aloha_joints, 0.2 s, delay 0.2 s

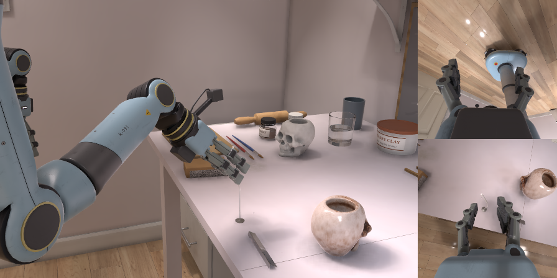R joints 4 0 106 -29 -73 -156, 504 -346 865, 54 -46 -71, -48 -86 19, 42. L joints 25 0 81 0 -112 0, 476 241 814, -13 0 -99, 0 -100 0, 104. Torso joints 493. Camera -248 -659 1222, 85 41 -33, 44 -90 0
[0.434, -0.002, 1.407, -0.006, -1.949, -0.001, 1.00, 0.063, -0.001, 1.858, -0.499, -1.283, -2.725, 0.40, 0.493]

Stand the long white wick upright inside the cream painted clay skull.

[0.434, -0.002, 1.406, -0.006, -1.950, -0.001, 1.00, 0.070, 0.010, 1.837, -0.490, -1.269, -2.716, 0.40, 0.493]
